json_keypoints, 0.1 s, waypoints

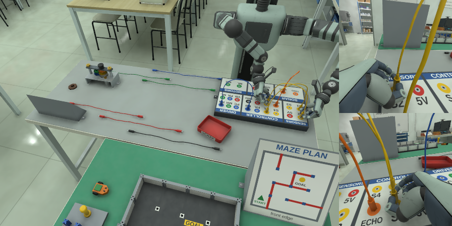R 510 114 56, 42 71 -57, 87 -49 3, 2, tips 15 28 90, 16 48 91, 5 38 53, -9 36 47. L 568 266 54, 23 -77 -60, -97 -25 -5, 2, tips 16 -28 90, 16 -48 91, 6 -38 53, -9 -36 46. Base. Camera 1481 -97 925, -65 -23 -73, -28 96 -5
{"right": {"points": [460.3, 29.5, 124.4, 500.3, 119.8, 55.4, 519.9, 108.8, 56.0], "thumb": [15.1, 27.8, 89.9], "index": [16.2, 47.7, 91.2], "middle": [5.4, 37.9, 52.7], "ring": [-8.5, 35.7, 46.8]}, "left": {"points": [540.5, 357.8, 126.2, 557.6, 263.1, 53.6, 579.3, 268.8, 54.8], "thumb": [16.0, -27.9, 90.0], "index": [15.6, -47.9, 91.3], "middle": [5.6, -38.0, 52.7], "ring": [-8.6, -36.0, 46.5]}, "base": [0.0, 0.0, 0.000]}

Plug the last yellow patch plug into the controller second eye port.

{"right": {"points": [459.3, 29.2, 118.6, 500.9, 119.4, 50.5, 519.0, 109.2, 51.2], "thumb": [15.6, 34.0, 87.7], "index": [17.4, 40.0, 87.3], "middle": [5.4, 37.9, 52.6], "ring": [-8.5, 35.1, 47.2]}, "left": {"points": [540.4, 358.0, 119.9, 558.7, 263.1, 48.1, 578.0, 268.2, 49.0], "thumb": [16.2, -34.3, 87.4], "index": [16.6, -41.9, 88.3], "middle": [5.6, -38.1, 52.6], "ring": [-8.6, -35.1, 47.3]}, "base": [0.0, 0.4, 0.000]}
